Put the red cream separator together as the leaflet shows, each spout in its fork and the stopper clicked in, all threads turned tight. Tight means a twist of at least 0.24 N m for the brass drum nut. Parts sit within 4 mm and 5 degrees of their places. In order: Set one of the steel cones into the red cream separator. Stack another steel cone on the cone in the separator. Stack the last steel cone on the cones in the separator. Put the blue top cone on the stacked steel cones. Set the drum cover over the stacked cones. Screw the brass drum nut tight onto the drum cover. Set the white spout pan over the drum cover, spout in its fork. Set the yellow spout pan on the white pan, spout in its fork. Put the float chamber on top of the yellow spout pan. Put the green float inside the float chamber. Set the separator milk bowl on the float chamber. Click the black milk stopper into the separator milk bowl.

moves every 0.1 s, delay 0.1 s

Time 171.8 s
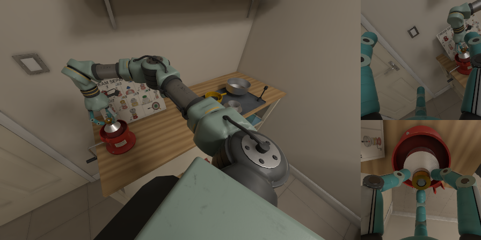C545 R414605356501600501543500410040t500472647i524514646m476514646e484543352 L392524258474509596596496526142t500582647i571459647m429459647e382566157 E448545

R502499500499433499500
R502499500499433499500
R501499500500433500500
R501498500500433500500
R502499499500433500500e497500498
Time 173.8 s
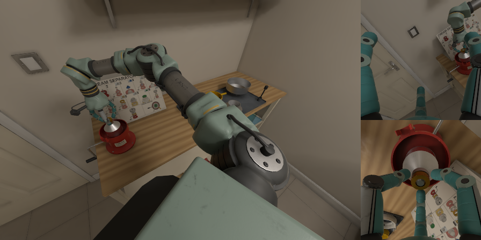C545 R414604356501600501449500586040t500472647i524514646m476514646e483535350 L392523258474509596596496526142t500582647i571459647m429459647e381565158 E448545

Ri496498500
R501498500500503500500t500505500i496498500m504498500
R501498500500503500500t500505500i496498500m504498500
R501499500500503500500t500505500i496498500
R502499500500506500500t500500499i496498500m504498500
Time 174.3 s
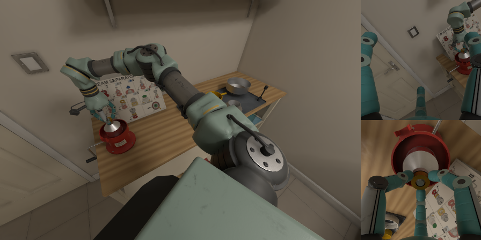C545 R414604356501600501452500588028t500478647i519511647m480512646e483535350 L392523258474509596596496526142t500582647i571459647m429459647e381565158 E448545

R502499500500524501500t500506498i495497498m505497498
R502499500500545501500t500516493i483490491m517490491
R502499500500560501500t500525487i472485481m527483482
R502499500500565501500t500527484i469483477m530481478
R502499500501567501500t500526485
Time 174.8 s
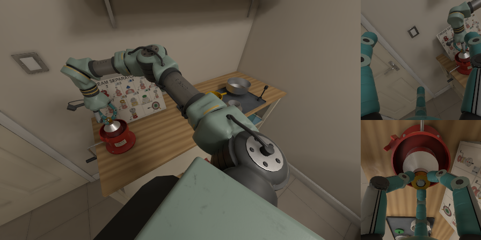C545 R414604356501600500513500599024t500480646i517510646m483511646e483536350 L392523258474509596596496526142t500582647i571459647m429459647e381565158 E448545

R502498500501567501500i470483478
R502498500501567500500m529481479
R502498500500567500500t500525486
R502498500500567501500e497511501
R502498500501567501500
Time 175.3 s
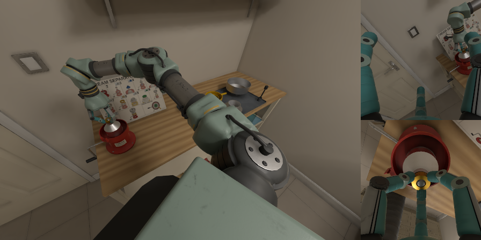C545 R414604356501600500591499541024t500480646i517510646m483511646e484538351 L392523258474509596596496526142t500582647i571459647m429459647e381565158 E448545

R502498500501567501500
R502498499501567501500
R502498499501567501500
R502498499500567500500
R501498499500567500500
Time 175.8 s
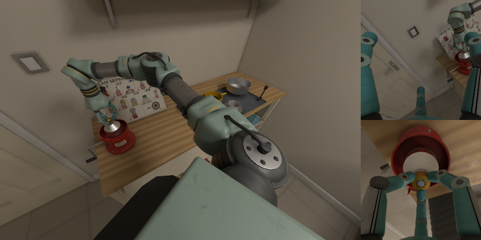C545 R414604356501600501583500445024t500480646i517510646m483511646e484541352 L392523258474509596596496526142t500582647i571459647m429459647e381566158 E448545

R501498499500567500500
R501498499501566501500
R501498499501566501500
R501498500501567501500i469484478m528480479
R501498500500567500500
